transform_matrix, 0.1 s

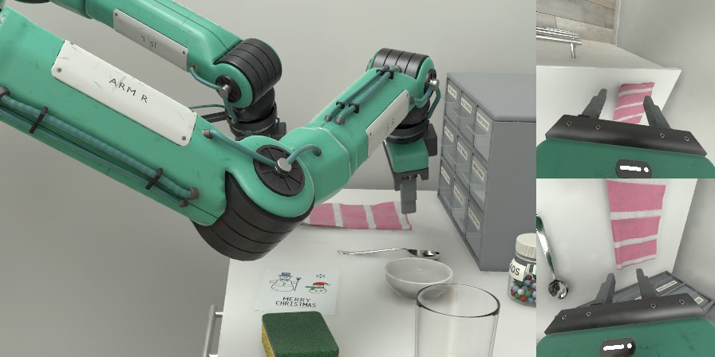R 795 -312 60, 41 21 -89, 55 72 42, 40. L 646 -163 60, 37 24 -90, 64 63 44, 68. Camera -222 -1051 440, 68 68 -28, 71 -70 2
right matrix: -0.725 0.551 0.412 0.795 0.664 0.718 0.208 -0.312 -0.181 0.425 -0.887 0.060; gripper: 0.040
left matrix: -0.671 0.641 0.372 0.646 0.737 0.631 0.243 -0.163 -0.079 0.438 -0.896 0.060; gripper: 0.068

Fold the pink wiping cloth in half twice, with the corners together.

right matrix: -0.828 0.450 0.335 0.790 0.537 0.809 0.240 -0.304 -0.163 0.378 -0.911 0.061
left matrix: -0.681 0.652 0.333 0.646 0.729 0.646 0.225 -0.158 -0.068 0.396 -0.916 0.063; gripper: 0.080
